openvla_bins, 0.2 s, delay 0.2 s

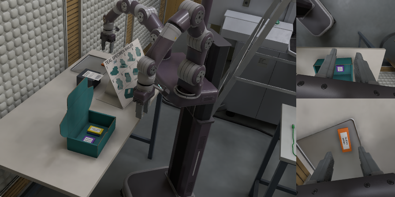R -285 -341 2268, -11 83 55, 86 36 -36, 55. L -25 60 1373, -10 82 56, -50 44 -74, 40. Base. Camera 1125, 11 -83 -55

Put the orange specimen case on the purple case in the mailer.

123 152 146 128 128 128 150 127 127 129 128 128 128 108 128 128 128
